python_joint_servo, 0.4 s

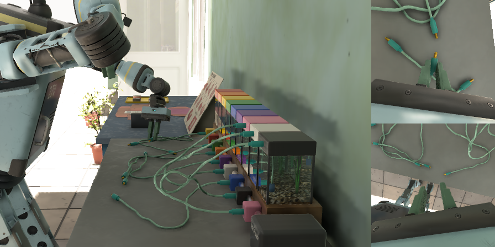R joints 117 40 -60 140 111 -103 77, 284 -138 1173, 19 10 -98, 44 -90 -1, 30. L joints 93 70 -98 100 103 -69 -92, 404 363 874, -15 -32 -94, -90 43 0, 12. Torso joints 475. Base. Camera 420 -1527 1294, 6 98 -19, 100 -6 1
right.servo_j([2.036, 0.694, -1.052, 2.435, 1.931, -1.804, 1.348])
right.gripper.move(0.030)
left.servo_j([1.625, 1.218, -1.705, 1.737, 1.800, -1.211, -1.598])
left.gripper.move(0.012)
torso.move(0.475)
base.move(0.000, 0.000, 0.000)

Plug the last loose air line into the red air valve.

left.servo_j([1.600, 1.210, -1.664, 1.729, 1.740, -1.032, -1.023])
left.gripper.move(0.000)
